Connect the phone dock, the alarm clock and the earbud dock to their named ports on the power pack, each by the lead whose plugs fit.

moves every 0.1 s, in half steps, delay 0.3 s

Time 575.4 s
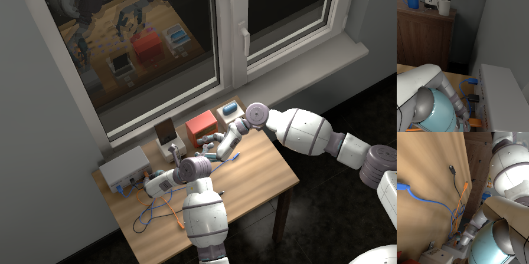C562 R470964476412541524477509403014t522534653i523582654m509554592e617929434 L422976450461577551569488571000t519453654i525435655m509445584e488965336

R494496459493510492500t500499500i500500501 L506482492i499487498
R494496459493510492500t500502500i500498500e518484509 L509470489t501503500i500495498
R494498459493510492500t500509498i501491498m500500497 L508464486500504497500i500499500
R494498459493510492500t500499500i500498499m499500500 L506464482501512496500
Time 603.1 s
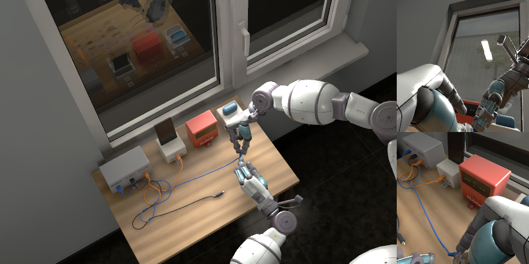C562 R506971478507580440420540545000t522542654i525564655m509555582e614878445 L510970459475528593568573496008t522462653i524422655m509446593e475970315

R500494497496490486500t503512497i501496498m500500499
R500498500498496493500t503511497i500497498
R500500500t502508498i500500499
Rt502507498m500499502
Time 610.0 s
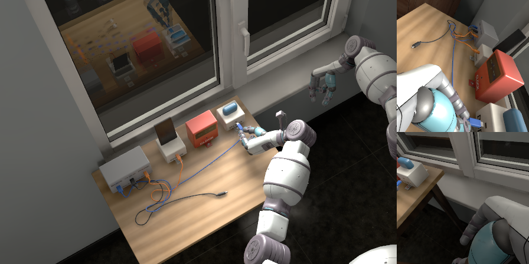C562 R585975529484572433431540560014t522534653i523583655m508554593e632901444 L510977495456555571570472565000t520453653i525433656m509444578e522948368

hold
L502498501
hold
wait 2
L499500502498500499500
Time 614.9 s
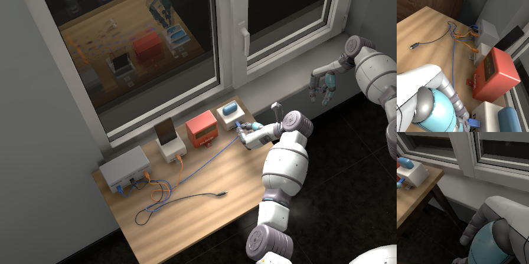C562 R585975529484572433431540560014t522534653i523583655m508554593e632901444 L508977498456560566567473569000t518453654i525434655m509445581e524940374

Rt499464501i498538500
Rt501461498i500537497
Rt501472496i501523496
hold
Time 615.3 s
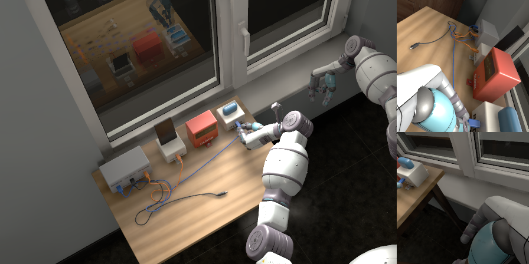C562 R585975528484572433431540560026t521527655i522592657m508554593e632901444 L508977498455560566567473569000t518453654i525436655m509445582e524940374

hold
hold
R497498495503500500500t500501500i500498500 Li501507498
R490496487506500499500t500505501i499495501 L503500500t503495498i500502499m500501503
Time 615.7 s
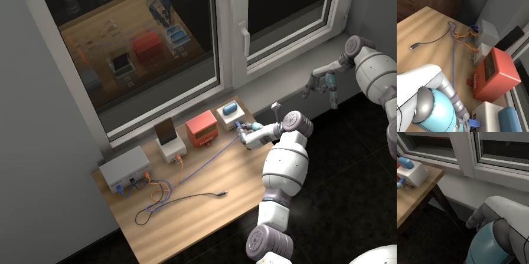C562 R585975528484572433431540560083t522488652i522628653m508554593e632901444 L508977498455560566567473569000t518453654i525436655m509445582e524940374

R485490473510498497500t500508501i499492501 L504498498t503503499i499491501m500500507
R475488460512496497500t499510501i499493500 L507494495t503508499i498483501m500501509
R472486455514496498500t500511500i500495498 L509482489t503509499i498482501m500500507e487502497
R472484452514498498500t500511500 L508472483t501507500i498484500m500500505e474500495
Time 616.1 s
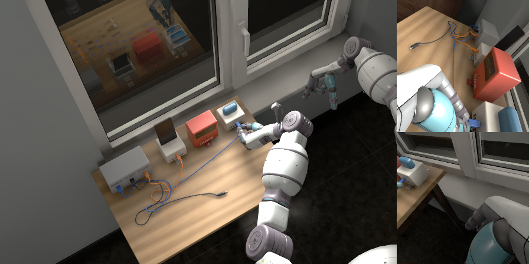C562 R584975527485574434431540560079t522489652i522622655m508554593e640898444 L508977498456560566567473569000t518454654i525435655m509445583e524940374

R472486452515498497500t500511500 L500462474500506497500t500503500i500498498e446502488
R469486452515496497500t500510500i500498499 L489460463498512496500m500500501e415504476
R469486452512496497500t500510495i500494500 L470466448497520495500e380506459
R470488454512496497500t501510488i500490496 L454474436495528491500e374524436
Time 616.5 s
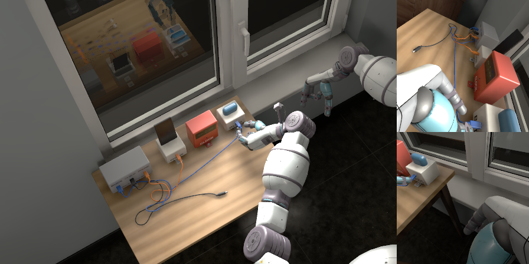C562 R579973518488580441430536562060t522502653i522611656m508554593e659890443 L510973496456560567567473569009t521462653i523418656m509446592e521941373

R472488455512496497500t502510484i501489490 L445474428493534489500e376532418
R470486454514496498500i502490486 L441472426495536491500e383528410
R472486452515496497500t501506491i502491485 L440472424495538491500e385518407
R470486454514496496500t501507495i502491490 L440474424494538488500e392510404
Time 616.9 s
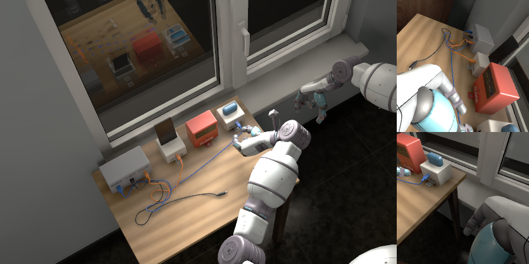C562 R572971509493586450429531564043t522516649i522605654m508554593e668883441 L506966485468563571575472559009t521463653i524421654m509446593e498944364

R470488454512496497500t501510497i502491495 L440474427494536488500e399502402
R470490454512496497500t500509499i501490499 L440474427496536489500e406496400
R473490453514496496500i501495500 L441474426495538491500e411490396
R470488454514496496500i501495500 L440472424493538489500e417484396
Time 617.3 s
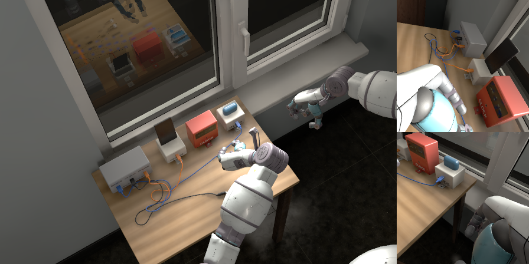C562 R566968499496591459428526565027t524525635i524591636m508554593e672877439 L495960469493567574586467538009t521463653i524421654m509446593e474948344

R470486454515496497500t500500499 L439472426494538488500e424478396
R470490454515496497500t500500499i500497500 L440474427494538488500e429474396
R470488454512496497500t500502500 L441472430496538489500e435468398
R470490454512496497500t501500500i500498500e488474503 L442474428495538491500e441464400
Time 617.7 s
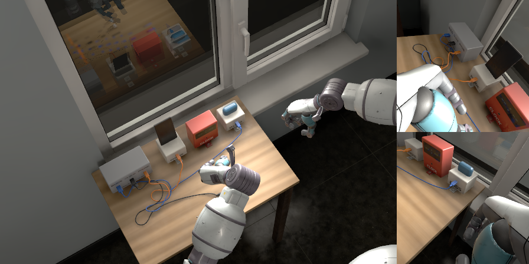C562 R559966489500595469427521565014t524534634i526583635m508554593e673872439 L483955453517570569591462516009t521463653i524421654m509446593e455946323

R466492453514498496500t501504499i501495498m501500497 L440474427493538489500e447460402
R458496449511502496500t500502500i500500499m501500500 L439472429494538488500e456458407
R445506447510508497500i500501500 L439474432496536489500e463458415
R429516444508514499500 L444476435496534489500
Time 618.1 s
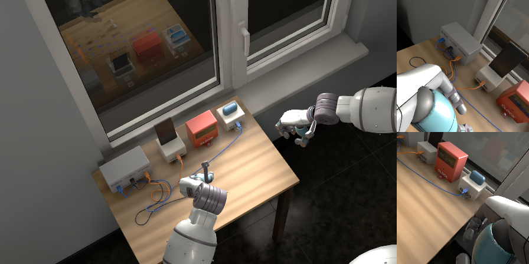C562 R553964480503598480425516565012t524535633i526580635m508554593e672866439 L472950437540570559589455493009t521463653i524421654m509446593e441940301

R421524442507518501500 L457482451496528492500
R416524441507520501500e420520521 L471486469498518493500
R416526441506520502500e407518518 L485494483498510496500
R416524441506520502500e406518515
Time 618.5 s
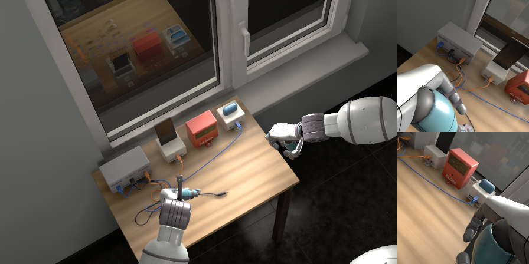C562 R541965468504599487430512570010t524537633i526580635m509554593e663864441 L461944422559568543580448472009t521463653i524421654m509446593e433931283

R415522443507520501500e399522512
R418530440507520501500e390530507
R413522442507520501500e389526502
R418526440507520501500e387530495
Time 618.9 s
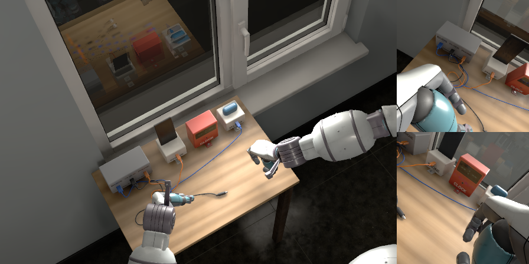C562 R522969456501600491441508580010t524537633i526580635m509554593e644868445 L457941417565567536576445465009t521463653i524421654m509446593e432928279

R419524441506520502500e389530489
R424522445506520502500e393528484
R441520456504514501500e416524484
R458510472504510501500
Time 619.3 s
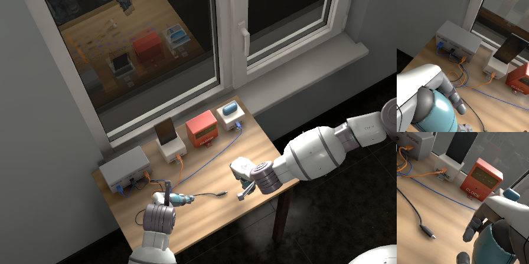C562 R504975444500600496454504589010t524537633i526580635m509554593e620874446 L457942417565567536576445465009t521463653i524421654m509446593e431928279

R482504488
R497502495
hold
R500500500
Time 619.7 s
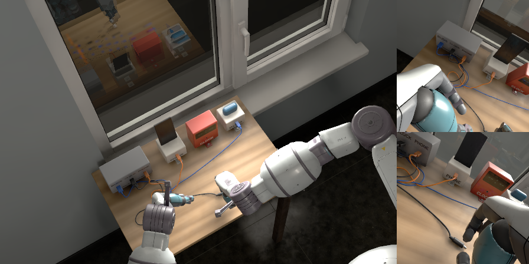C562 R490979435499600499464500593010t524537633i526580635m509554593e602879443 L457942417565567536576445465009t521463653i524421654m509446593e431928279

hold
hold
hold
L500500500
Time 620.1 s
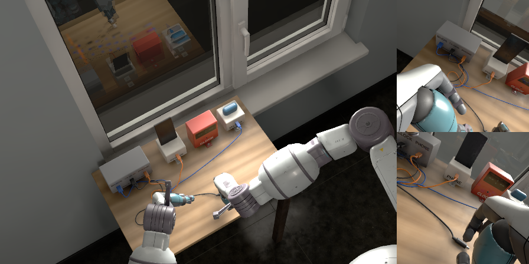C562 R490979434499600500465500594010t524537633i526580635m509554593e601880442 L457942417565567536576445465009t521463653i524421654m509446593e432928279

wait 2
R499504507500502500500
R500510513500504500500
R498516522500506500500
R499522527500506500500
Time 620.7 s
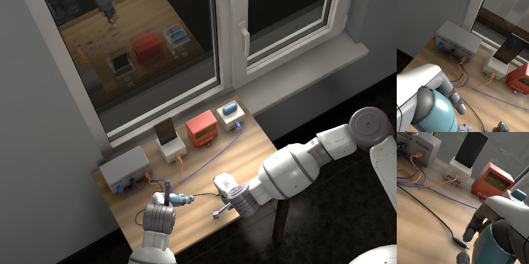C562 R490979434499600500465500594010t524537633i526580635m509554593e601880442 L457942417565567536576445465009t521463653i524421654m509446593e431928279

R497524526500506500500e494510498
R498524519500504500500
R498520509
R500518503500502500500
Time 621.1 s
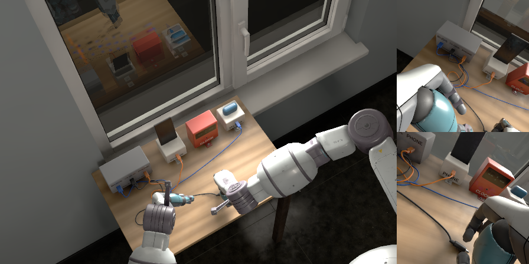C562 R490983439499600500469500595010t524537633i526580635m509554593e600882442 L457942417565567536576445465009t521463653i524421654m509446593e432928279

R500512500 L500500500
R500508500
hold
hold
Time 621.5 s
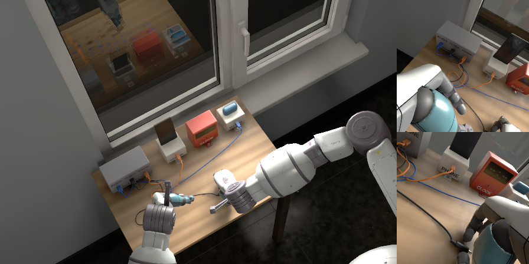C562 R490987441499600499471500596010t524537633i526580635m509554593e599885442 L457942417565567536576445465009t521463653i524421654m509446593e432928279

Rt500502500i500498501
Rt500504500i500496501
R500502500
Rt500503500i500496501
Rt500503500i501496501
Ri501496501
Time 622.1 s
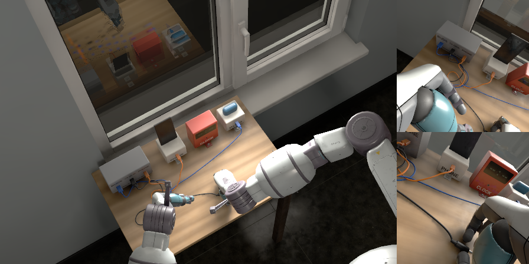C562 R490988441499600500471500596007t524538633i526578635m509554593e599885442 L457942417565567536576445465009t521463653i524421654m509446593e432928279

Rt500503500i501496501
Rt500504500i500495501
Rt500504500i500495500
Rt500500499i500500499
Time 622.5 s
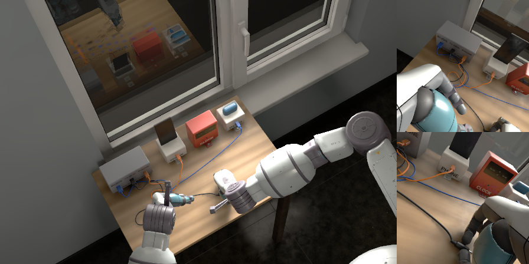C562 R490988441499600500471500596001t524542633i527573635m509554593e599885442 L457942417565567536576445465009t521463653i524421654m509446593e432928279

Rt500502498i500499498m500500497
Ri500498498m500499496
Rt500503498i500497499
Rt501503499m500500496
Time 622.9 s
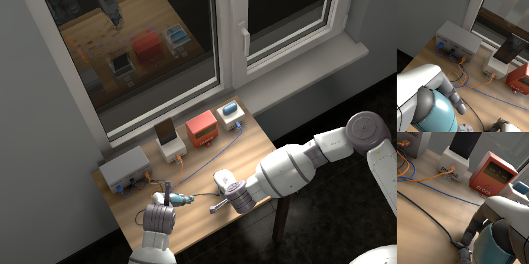C562 R489987441499600500471500596000t524544634i527570636m509554593e599885442 L457942417565567536576445465009t521463653i524421654m509446593e432928279

Rm500500496
Rm500500496
Rm500500496
hold
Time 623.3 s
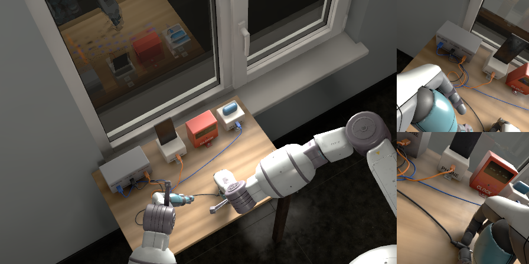C562 R490988441499600500471500596000t524544633i527570634m509554588e599885442 L457942417565567536576445465009t521463653i524421654m509446593e432928279

Rm500501497
hold
hold
R500498500 L504506508502500501500
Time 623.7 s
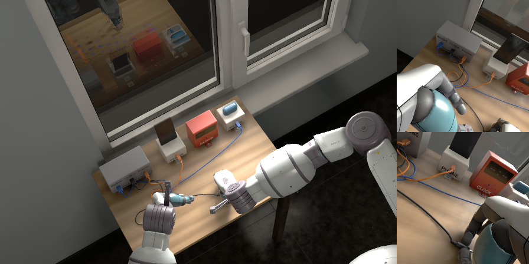C562 R490988441499600500471500596000t524544633i527570634m509554584e599885442 L457942417565567536576445465009t521463653i524421654m509446593e432928279

R500494500 L511512519504500501500
R500484500 L520522536506502499500
R500476503502498501500 L527528550507504501500
R501476511506496505500e512480504 L532534556509504502500
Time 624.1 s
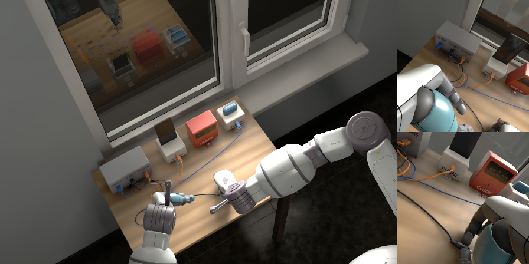C562 R490987441499600500471500596000t524544633i527570635m509555582e599885442 L458943418565567537576446465009t521463653i524421654m509446593e432929279

R504480518509494507500 L535536559510504503500
R505482527516488512500 L535536559512502501500
R506484535520486516500 L535534559512502501500e524528537
R507488539522484520500 L534536560512504501500e524526537
